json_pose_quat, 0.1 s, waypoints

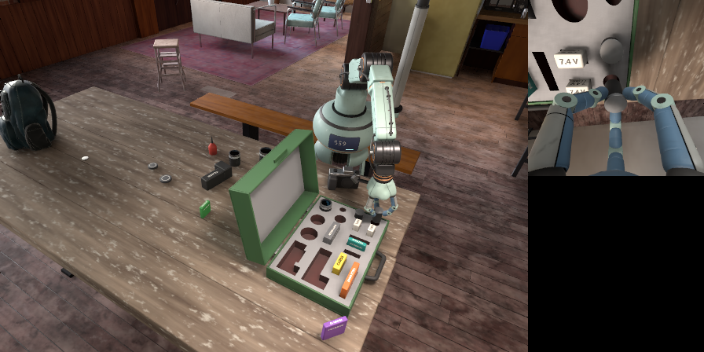R 601 133 106, -7 11 -99, -67 73 13, 25, tips 0 -21 146, 17 10 146, -19 10 146. Base. Camera 1558 -65 921, -78 -17 -60, -23 97 1
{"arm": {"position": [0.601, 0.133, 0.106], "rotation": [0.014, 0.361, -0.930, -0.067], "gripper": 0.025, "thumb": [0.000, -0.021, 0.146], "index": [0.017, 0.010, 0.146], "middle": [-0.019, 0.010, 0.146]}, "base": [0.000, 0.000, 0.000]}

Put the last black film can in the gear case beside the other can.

{"arm": {"position": [0.602, 0.133, 0.106], "rotation": [0.014, 0.360, -0.931, -0.066], "gripper": 0.011, "thumb": [0.000, -0.013, 0.143], "index": [0.009, 0.006, 0.143], "middle": [-0.011, 0.004, 0.142]}}
